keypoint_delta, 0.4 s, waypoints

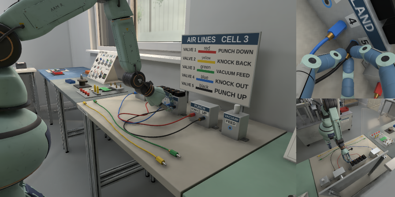R 103 302 909, 64 62 45, 74 -36 -56, 8, tips 0 -7 147, 13 8 147, -8 10 148. Base. Camera 349, 0 28 96, 100 0 0

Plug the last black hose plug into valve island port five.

R497499497488506508512494490t500484499i504501499m489501497 B500500500
